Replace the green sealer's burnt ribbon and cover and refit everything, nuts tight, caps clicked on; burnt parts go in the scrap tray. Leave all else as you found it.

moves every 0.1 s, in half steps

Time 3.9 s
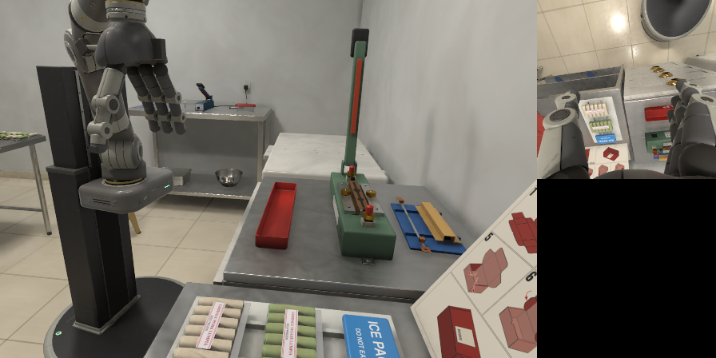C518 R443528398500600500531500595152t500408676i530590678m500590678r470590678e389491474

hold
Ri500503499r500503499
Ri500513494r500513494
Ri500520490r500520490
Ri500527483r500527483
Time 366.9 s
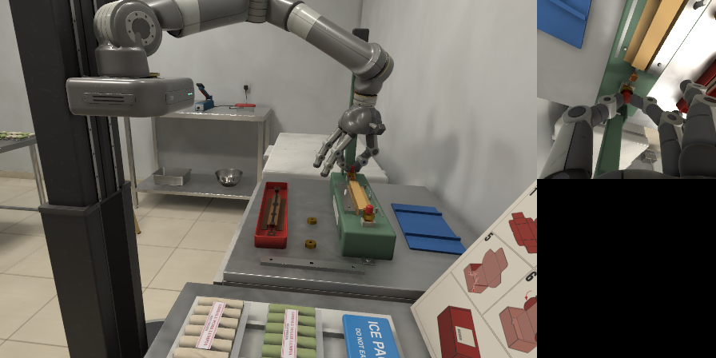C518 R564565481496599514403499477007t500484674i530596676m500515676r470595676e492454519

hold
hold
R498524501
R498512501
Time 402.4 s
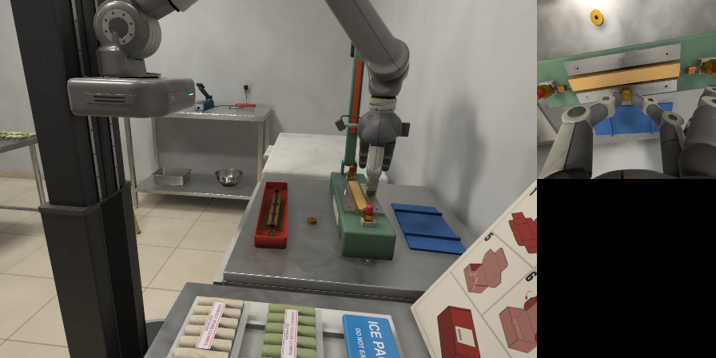C518 R567565443500600500521500598012t500481676i530623658m500517678r470622660e499425457

R498500501500392500500
R499506498500424500500
R500512500
R501512502500530500500
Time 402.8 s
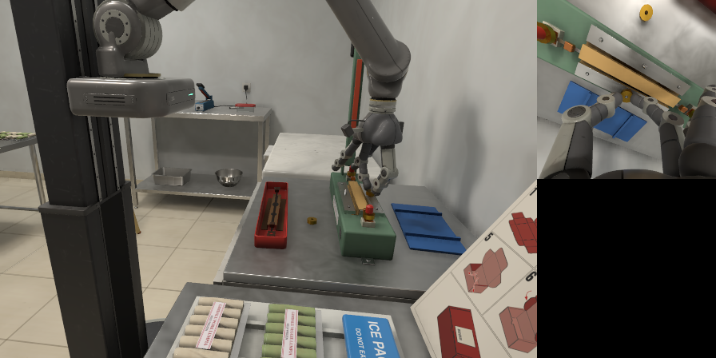C518 R567566443500600500466500594012t500481676i530623658m500516677r470622660e499425450

R501508502500582500500
R501508502500606500500e509508550
R502506499501614502500
R500504500501616502500
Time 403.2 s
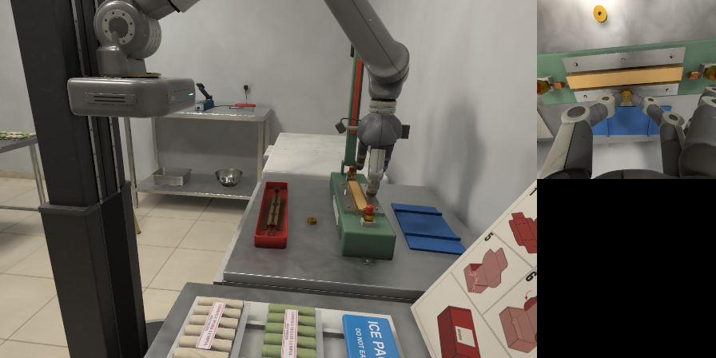C518 R567566443500600500536500593013t500481676i530623658m500517678r470622660e500426459

R498506501500614500500m500500501
R500504500500614500500
R500504500500614500500e506518554
R500504500500614500500m500499500
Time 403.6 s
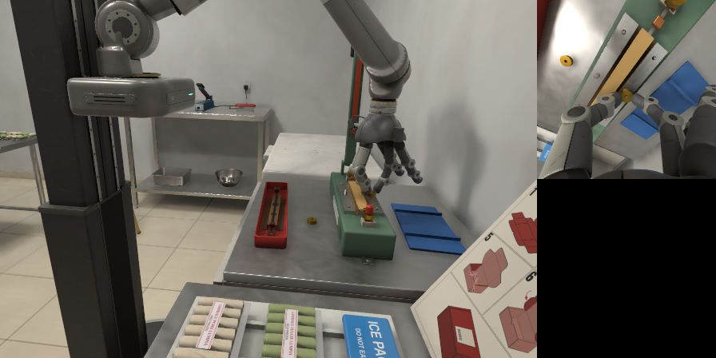C518 R567566443500600500590499544014t500481676i530623658m500518679r470622660e501428469

R500504500500614500500
R500504500500614500500
R500504500500614500500m500498499
R500504500500616500500e504532554
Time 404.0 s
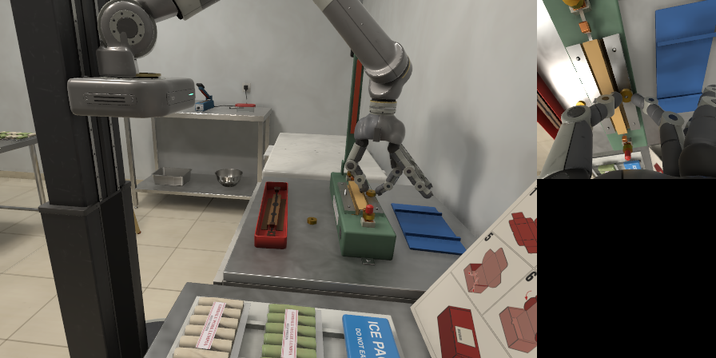C518 R567566443500600500592500461015t500480676i530623658m500518679r470622660e502433479

R500504500500614500500
R500504500500614500500t500501499m500497499
R500504500500614500500
R500504500500614500500e501542549
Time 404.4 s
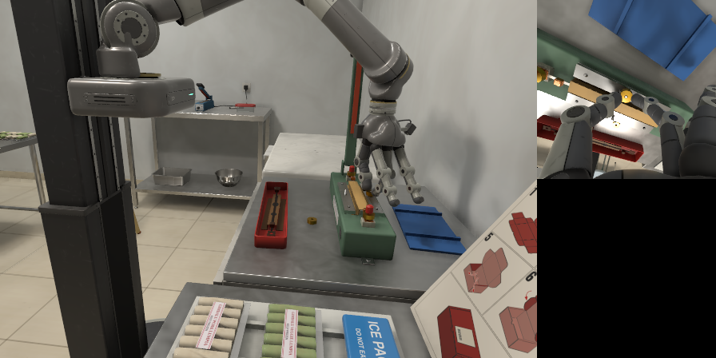C518 R567567443500600500530500405014t500480676i530623658m500518678r470622660e502440490

R500504500500614500500
R500502500500614500500m500497499r500503497
R500502500499614498500t500504499i500499501m500493498r500501499
R500502500499612498500i500495504r500497503
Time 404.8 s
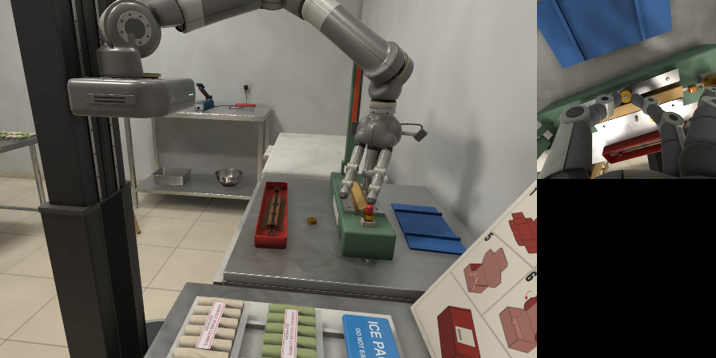C518 R566567443500600501448500415014t500480675i530623658m500517678r470621660e502448499

R501502502500610500500t500505499i500493505r500495504e498552539
R502504499500608500500i500494505r500495504
R502504499500608500500i500492506r500496503
R500504500500610500500i500492506r500495503
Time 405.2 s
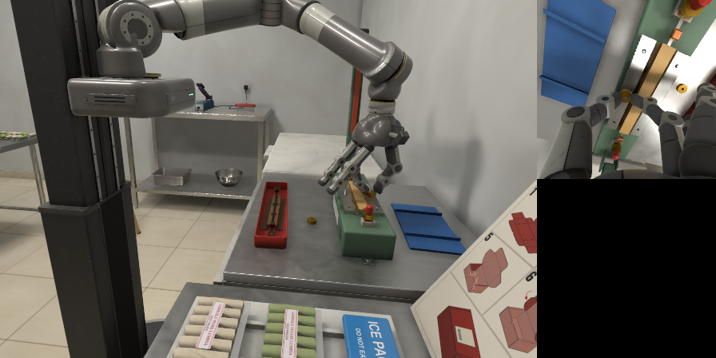C518 R566567443500600500400500491012t500480676i530615665m500516678r470616665e502458506

R500504500500610500500i500496503
R500504500500608500500i500497501r500495503e497554524
R500504500500608500500i500499501r500493504
R500500500500592500500t500502499m500497499r500496502
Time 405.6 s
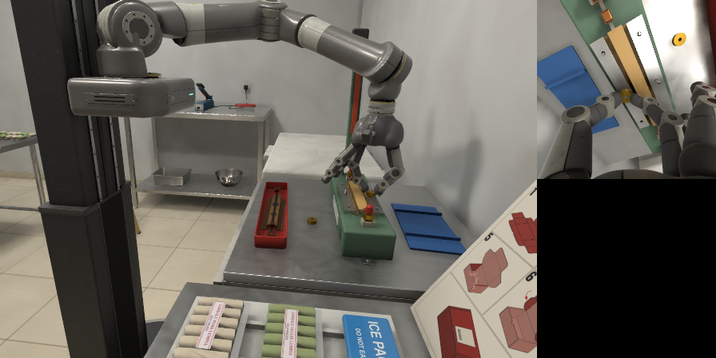C518 R567567443501600500419500559012t500480676i530609669m500516678r470610668e501469511

R499492498500550500500t500501500i500501500m500499500r500502499
R500488500t500499500m500501500r500505497
Rt500497500m500503500
Rt500496500i500505496m500505500r500507495
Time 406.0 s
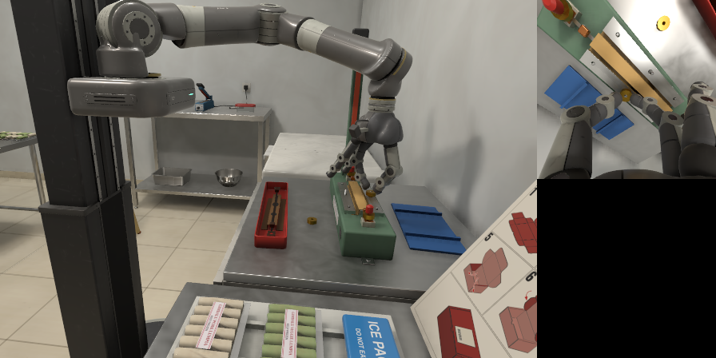C518 R566565443501600500442500581012t500480676i530610669m500516678r470610668e500470512

Rr500510493
Ri500513490r500510492
Ri500513489r500507494
R500500500500498500500t500502500i500512490m500499500r500505496
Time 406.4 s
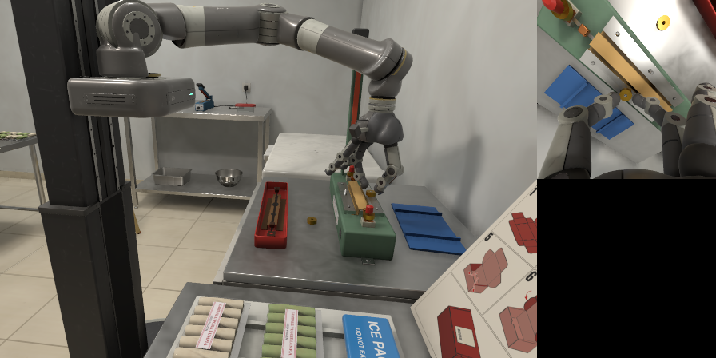C518 R567565443501600500442500581020t500477676i530616665m500520678r470621660e500470512

R499500498500464500500t500501500i500507494m500498500r500503498
R499500498500420500500m500499500r500501499
R501498497500398500500t500501500m500498500e504460482
R502498499500396500500t500500501m500500501
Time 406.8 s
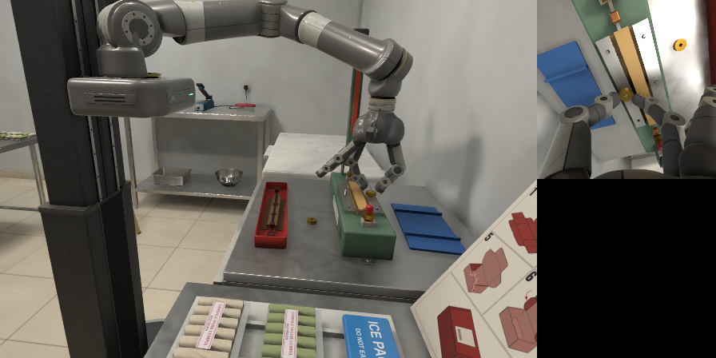C518 R567565443500600500410500543017t500478675i530624658m500519678r470622659e501464510

R500500500498394501500t500501500m500499500
R499500498500394500500t500504499i500498501m500494498r500501499
R499498498500394500500t500502499i500500499m500498499r500504496
R499498498500392500500t500504499i500499501m500495499r500502498e501458472
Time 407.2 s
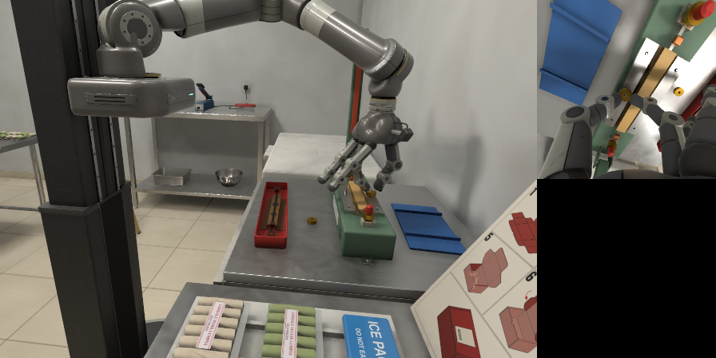C518 R567565443500600500407500463012t500480675i530622659m500515677r470620661e501453504

R500500500500390500500t500500501i500502498m500501500r500505496
R500500500500388500500t500503499i500497502m500496499r500503497
R502498499500390500500t500499501i500500499m500503502r500505496
R502500499500390500500i500503497r500505496
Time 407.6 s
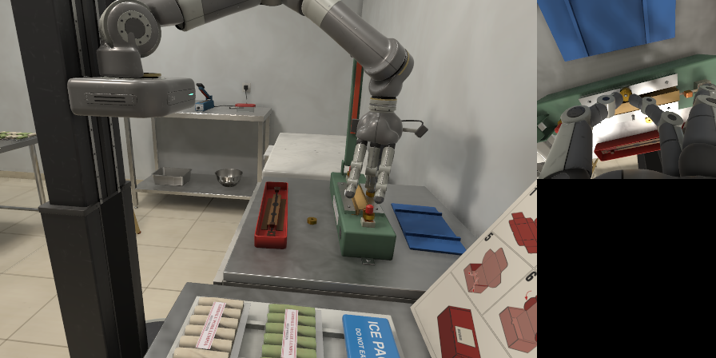C518 R567565443500600500457500410009t500482675i530619662m500514676r470620661e502444496

R500500500500390500500i500506494m500503501e500466462
R500500500500390500500r500503497
R500500500500390500500r500501499
R500498500500390500500
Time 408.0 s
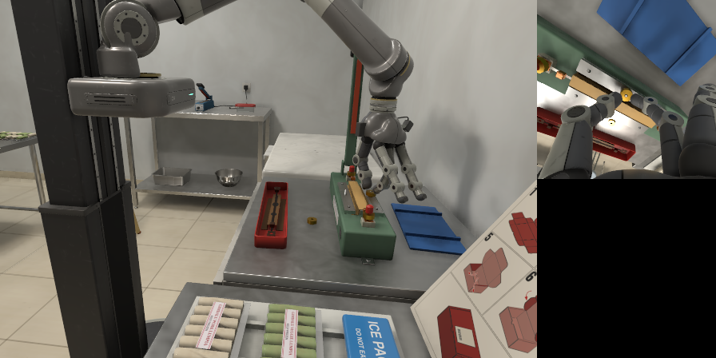C518 R567565443500600500550500413013t500480676i530619662m500517678r470625657e502436486

R500498500500390500500
R500500500500390500500e498478458
R500500500500390500500
R499500503500390500500
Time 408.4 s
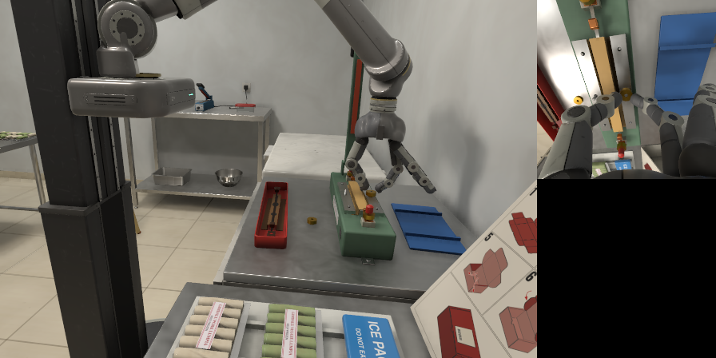C518 R567565443500600500598500481013t500480676i530619662m500517678r470625657e501430476

R500500500500390500500
R500500500500388500500
R498500501500388500500
R498498501500390500500e497490461
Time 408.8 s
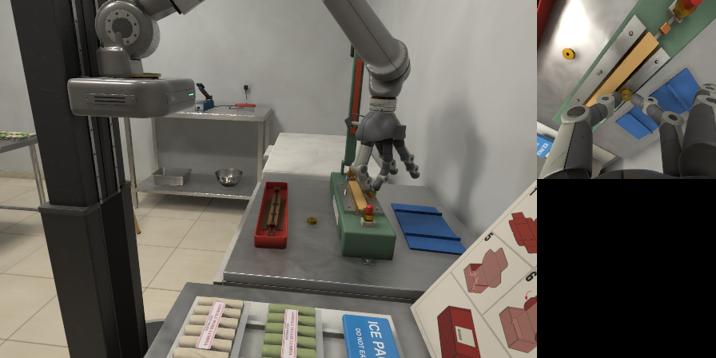C518 R567565443501600500578500562013t500480676i530619662m500517678r470625657e500426464

R498500501500392500500
R500500500500392500500
R499500498500390500500
R499500498500390500500
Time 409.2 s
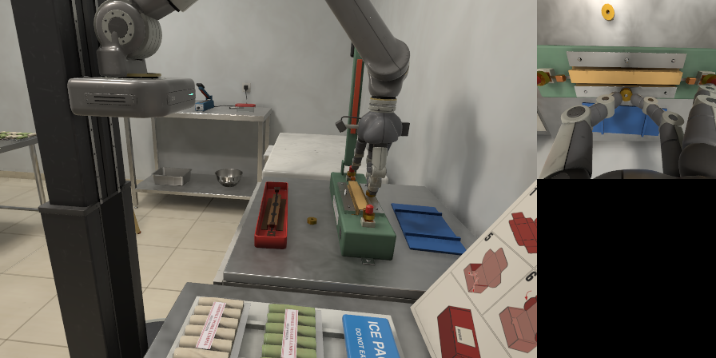C518 R567565443500600500515500599013t500480676i530619662m500517678r470625657e499425455

R498504501500416500500
R501510502500460500500
R501514502500516500500
R500508500500572500500e507506535
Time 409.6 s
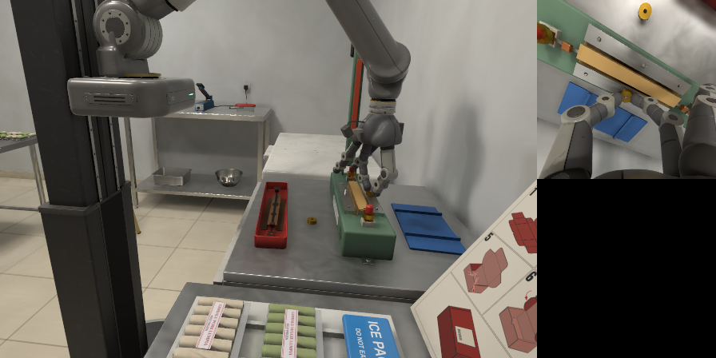C518 R567566443500600500472500596013t500481676i530619662m500517678r470625657e499425451

R500506500500604500500e508506548
R500504500500614500500
R500504500501616502500t500501500
R500504500501614502500
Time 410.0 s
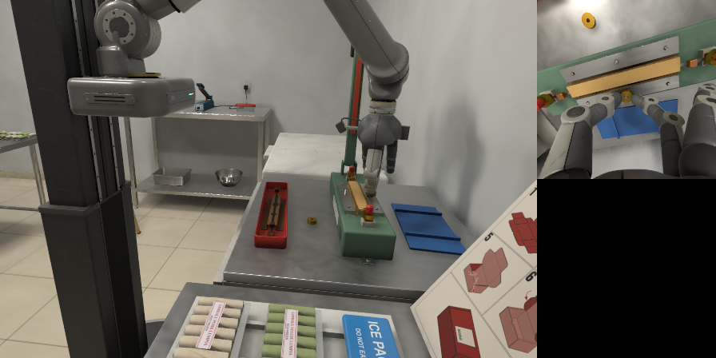C518 R567567443500600500551500586015t500480676i530619662m500518678r470625657e501427460

R500504500500614500500m500498500e506514554
R500504500500614500500
R500504500500614500500
R500504500500614500500
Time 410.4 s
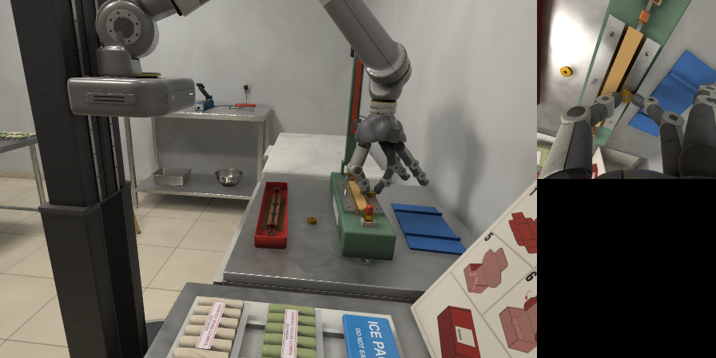C518 R567567443500600500598500517015t500480676i530619662m500518678r470625657e501429471

R500502500500614500500
R500504500500614500500m500497500e503528555
R500504500500614500500
R500504500500614500500t500502499
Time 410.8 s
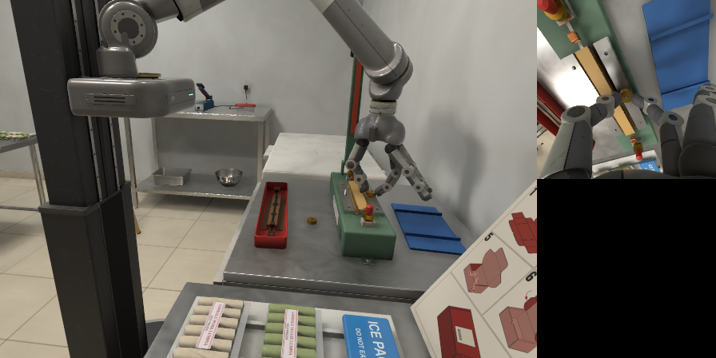C518 R567567443500600500578500437015t500480676i530619662m500518679r470625657e502435482

R500504500500614500500m500497499
R500504500500614500500m500497499
R500504500500614500500e501540552
R500502500500614500500m500497499
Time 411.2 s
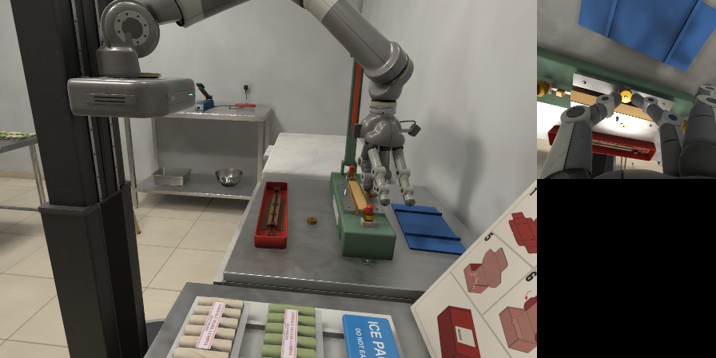C518 R567567443500600500503500400015t500480676i530619662m500518679r470625657e502442492

R501504502500614500500
R502504499500614500500t500503500
R500504500499612498500m500497499
R501508502497610499500e498554542
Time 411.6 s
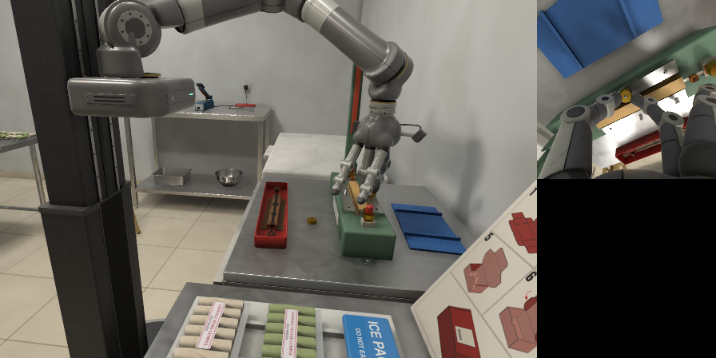C518 R566567443500600501427501432014t500480676i530619662m500517678r470625657e502450500

R502510499498610501500e499558537
R502510495500610500500e500554530
R501508497500608500500t500503499e499552528
R500508500500608500500m500496499e498554526
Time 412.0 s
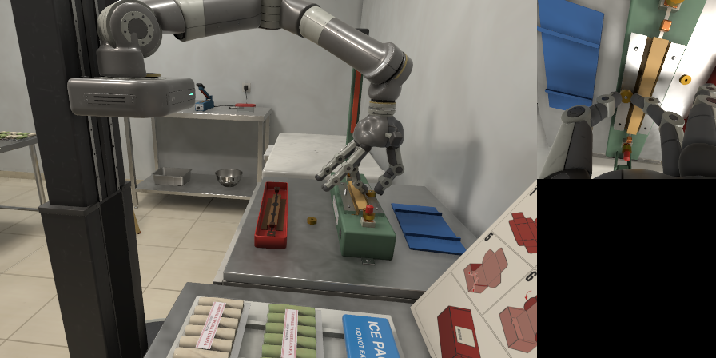C518 R567567443500600500400500508015t500480676i530619662m500518678r470625657e502461507

R500508500500596500500t500504499
R499508498500554500500t500505499m500495499
R498508496500518500500
R497506499
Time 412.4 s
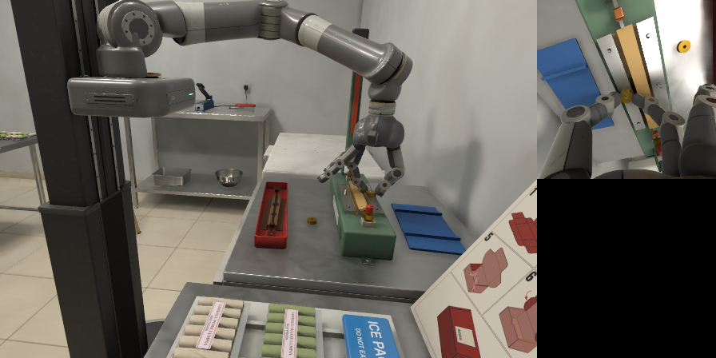C518 R567567443501600500413501549016t500479676i530619662m500519678r470625657e501466510

Rm500494498
Rt500506498
Rm500493498
hold
Rt500507498
R497506499501514502500
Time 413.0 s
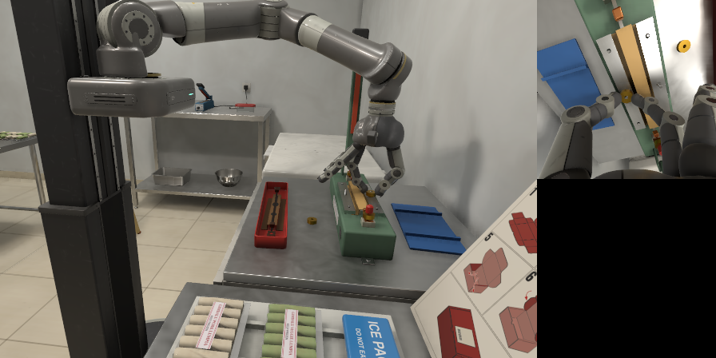C518 R567567443501600500413501549015t500480676i530619662m500518678r470625657e501466510

R497506499501556502500m500493498
R500502500501582502500t500502498m500497498
R501490502502556504500t500501498m500498498
R500478500505520504500t500500498m500499499
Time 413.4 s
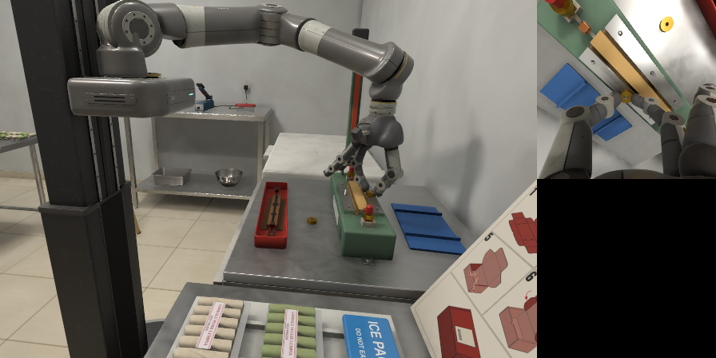C518 R567566443499600501440499580013t500480675i530619662m500517677r470625657e501470511

R500480500t500499499m500502500
Rt500496501m500504501
R501500502m500504501
Rm500503501
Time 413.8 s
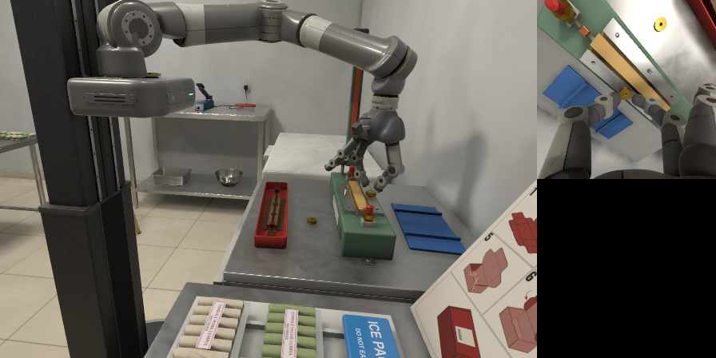C518 R567564443498600502442497581018t500478675i530619662m500520677r470625657e502468510

Rt500498501
hold
hold
hold
hold
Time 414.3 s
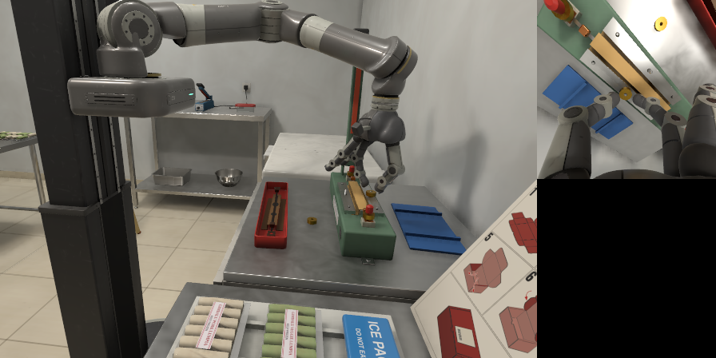C518 R567564443498600502442497581021t500476676i530619662m500521678r470625657e502468510

R500504500499500498500
R500508500495494496500t500504500m500497500
R498506501495456496500t500502499i500505495m500497499r500499501e495496507
R498500501499416498500t500502500i500506495m500498500r500499500
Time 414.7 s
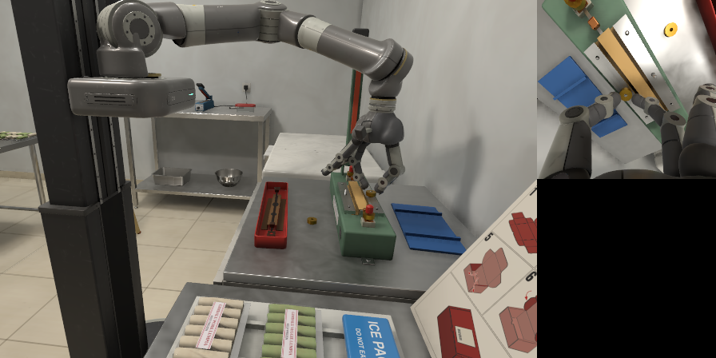C518 R567565443500600500431500572017t500478676i530619662m500519678r470625657e501468511

R499500498500400500500t500502500m500498500r500499501
R501500497500396500500t500501501m500500501r500501499
R500500500500394500500t500502500i500502498m500498500r500501500
R499498498500394500500i500501499m500499500e500460479
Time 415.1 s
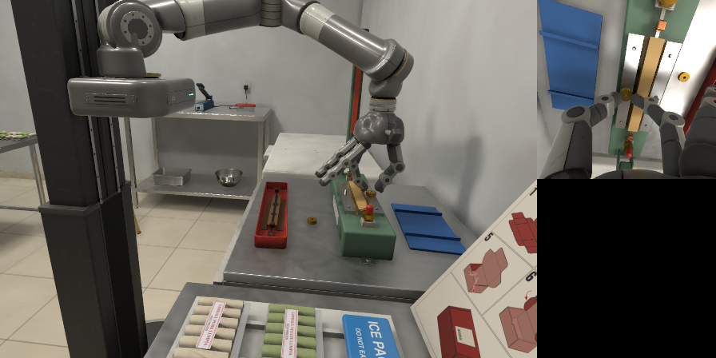C518 R567565443500600500400500491014t500480676i530624658m500518678r470625656e501458506

R499498498500394500500
R499500498500392500500
R502500499500392500500r500501498
R500500500500392500500
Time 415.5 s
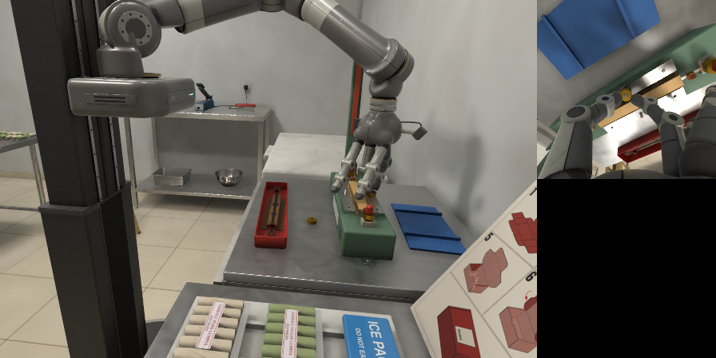C518 R567565443500600500432500427013t500480676i530625657m500517678r470623659e502448500

R500500500500392500500r500503497
R500500500500392500500r500503497e499464464
R502498499500394500500r500503497
R500498500500394500500r500503497
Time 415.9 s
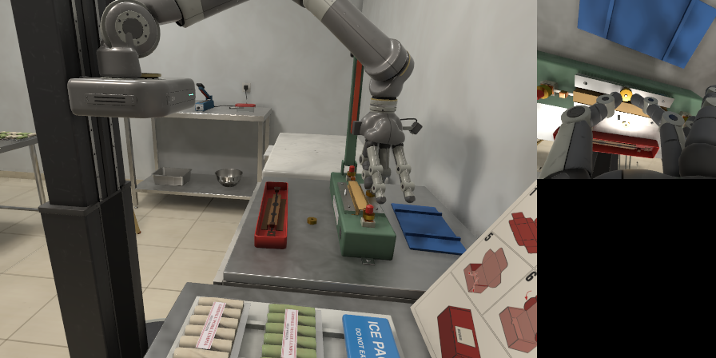C518 R567565443500600500519500402013t500481676i530625657m500517678r470620661e502440491

R500498500500392500500r500503497
R500500500500392500500r500503497e500472457
R500500500500392500500r500503497
R500500500500396500500r500506495
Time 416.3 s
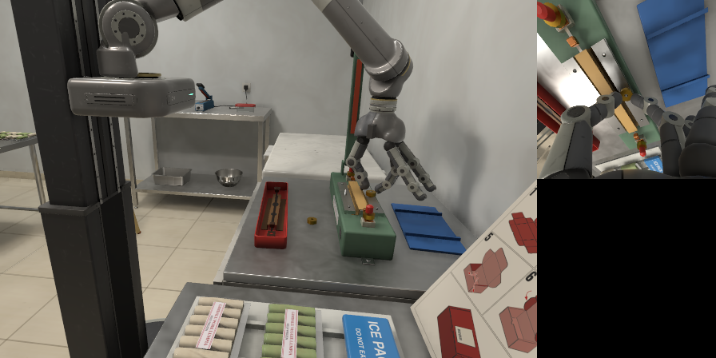C518 R567565443500600500586500449013t500481676i530625657m500517678r470618663e501433481

R500506500500430500500r500507494
R500514500r500505496
R500514500500526500500r500503497
R500508500500562500500t500497500m500503500e504520529
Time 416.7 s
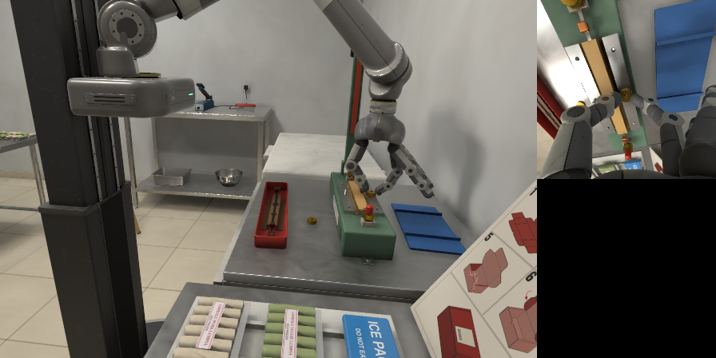C518 R567567442500600500589500454014t500481676i530625657m500517678r470624658e502432478

R499498503499552498500t500495500m500506500e497510533
R499482503497522495500t500494500
R500480500497506495500t500496500
Rt500499500m500500501
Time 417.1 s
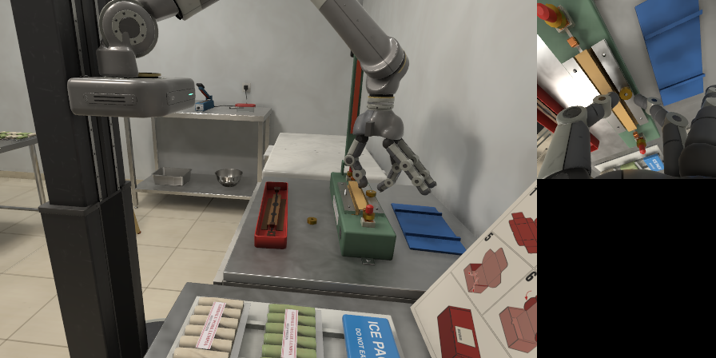C518 R567564443503600498580496440024t500475676i530625657m500523678r470625657e500431482

R500498500t500501500
Rm500499500
hold
hold
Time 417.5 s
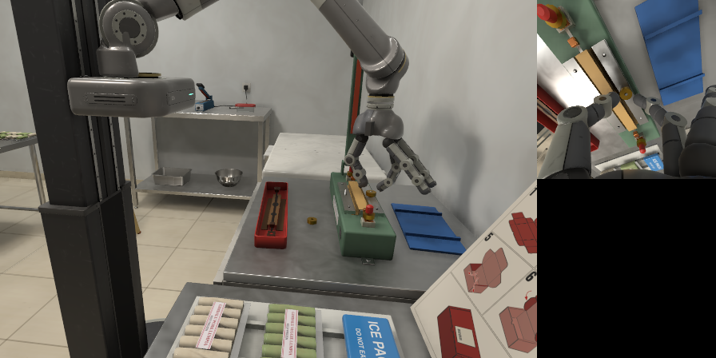C518 R567564443503600498580497440022t500476676i530625657m500522678r470625657e500431483

hold
R479476495500518500500t500497500m500503500
R452454492500538500500t500495500m500505500
R422464490500562500500
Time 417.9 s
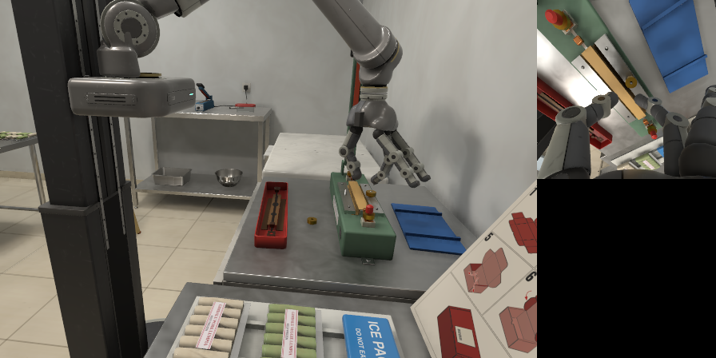C518 R560558442503600497566496425028t500473676i530625657m500525678r470625657e496426485

R398490484501582502500e465474537
R392502481503590501500e468482538
R393506483503588501500
R411522487501572502500
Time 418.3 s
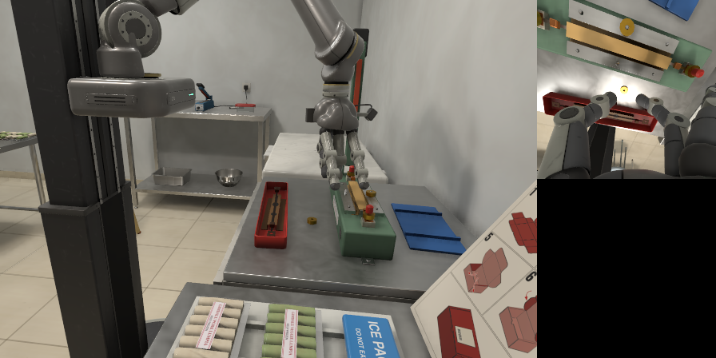C518 R539558438502600498513498401032t500471676i530625657m500526678r470625657e489421492

R435544489501552502500
R468562495501528502500
R492568498
R499568498
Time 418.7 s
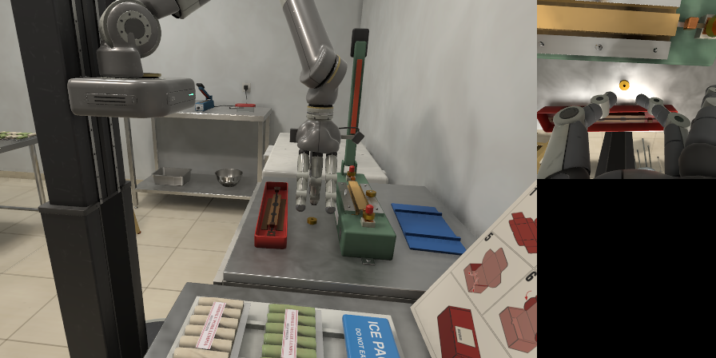C518 R530572437500600499488499401032t500471676i530625657m500526678r470625657e493427492

R498562501
R500538500
hold
R500498500500500500500
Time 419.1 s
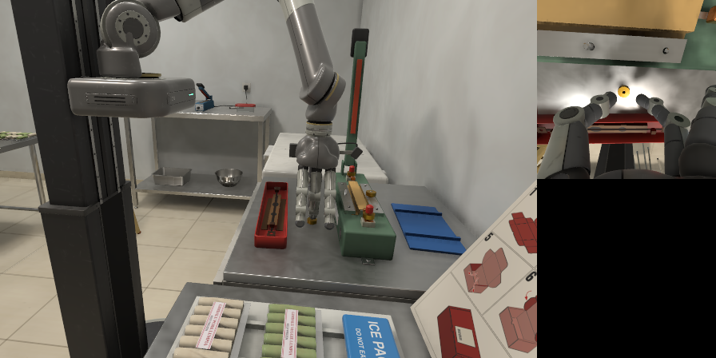C518 R530579437500600498488499401032t500471676i530625657m500526678r470625657e498433490

hold
hold
R500500500
hold
hold
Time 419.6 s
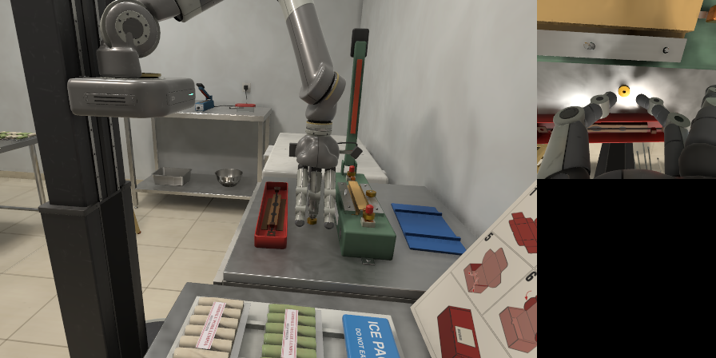C518 R530579437500600498488498401032t500471676i530625657m500526678r470625657e498433491

R500518504
R501534506
R502534504
R500524500t500504500m500496500
